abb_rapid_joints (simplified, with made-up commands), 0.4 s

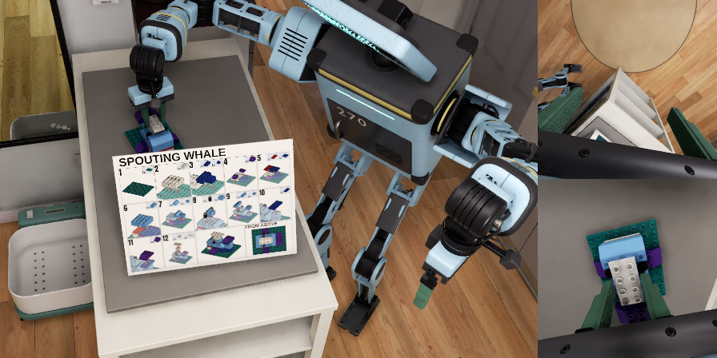R joints -34 98 62 104 95 -92 -46, 427 -492 122, -2 0 -100, 93 -38 -1, 34. L joints 151 34 -106 45 107 -114 -86, 584 395 379, 0 0 -100, 100 -10 0, 110. Torso joints 413. Base. Camera 1278 474 1296, -56 -37 -74, -61 79 6
T_ROB_R: MoveAbsJ [-33.8,98.5,62.3,104.3,94.9,-92.1,-46.2], v10, fine, tool0;
T_ROB_R: g_MoveTo 34.3;
T_ROB_L: MoveAbsJ [150.9,34.2,-105.6,44.5,107.1,-113.7,-85.6], v10, fine, tool0;
T_ROB_L: g_MoveTo 110.0;
Set_torso [413.5];
Set_base [0.0,0.0,0.0];

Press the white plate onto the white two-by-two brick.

T_ROB_R: MoveAbsJ [-33.7,98.6,62.3,103.9,95.3,-92.3,-46.4], v10, fine, tool0;
T_ROB_L: MoveAbsJ [150.9,34.1,-105.6,44.3,107.1,-113.7,-85.7], v10, fine, tool0;
